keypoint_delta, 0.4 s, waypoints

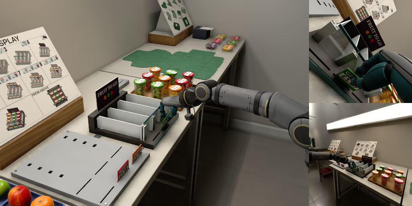R 50 535 959, -13 94 32, -85 -28 46, 1, tips 13 31 105, 18 43 105, 4 45 105. Base. Camera 1401, 1 45 89, 100 -2 0

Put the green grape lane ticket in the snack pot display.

R493503502497498501505501497t500502500i500498499m500499500
